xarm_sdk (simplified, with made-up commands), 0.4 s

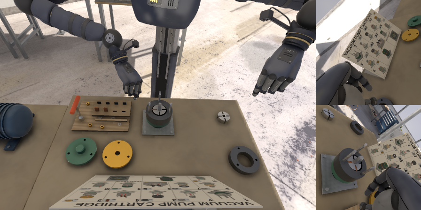R 399 -41 983, 20 -2 -98, 48 88 8, 6, tips 15 32 125, 16 62 125, 7 44 74, -10 40 66, -21 39 60. L 420 371 1150, 1 0 -100, -91 42 -1, 5, tips 15 -32 125, 15 -61 126, 7 -44 74, -10 -40 66, -21 -39 59. Base. Camera 864 145 1490, -65 -11 -75, -23 97 6
right.set_servo_cartesian([398.6, -41.3, 983.1, 175.4, 10.9, 150.6])
right.set_gripper_position(49)
right.move_thumb(15.0, 32.0, 124.6)
right.move_index(15.5, 61.6, 125.4)
right.move_middle(6.6, 43.5, 74.4)
right.move_ring(-10.0, 40.4, 65.9)
right.move_little(-21.1, 39.2, 59.8)
left.set_servo_cartesian([420.1, 370.7, 1149.6, -179.7, 0.2, -115.0])
left.set_gripper_position(45)
left.move_thumb(14.7, -32.2, 124.5)
left.move_index(15.4, -61.1, 125.7)
left.move_middle(6.5, -43.6, 74.2)
left.move_ring(-9.9, -40.2, 66.1)
left.move_little(-21.3, -39.5, 59.1)
base.move(0.0, 0.0, 0.0)

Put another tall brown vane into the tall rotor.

right.set_servo_cartesian([409.0, -103.7, 968.1, 175.8, 7.9, 127.6])
right.set_gripper_position(45)
right.move_thumb(14.8, 32.0, 124.6)
right.move_index(15.3, 61.9, 125.7)
right.move_middle(6.5, 43.6, 73.7)
right.move_ring(-10.1, 40.6, 65.9)
right.move_little(-20.8, 39.2, 59.7)
left.set_servo_cartesian([420.1, 370.2, 1149.6, -179.7, 0.2, -115.0])
left.move_thumb(14.8, -31.6, 123.9)
left.move_index(14.9, -61.3, 124.9)
left.move_middle(6.5, -43.6, 74.3)
left.move_ring(-9.9, -40.4, 66.1)
left.move_little(-21.1, -39.4, 59.1)
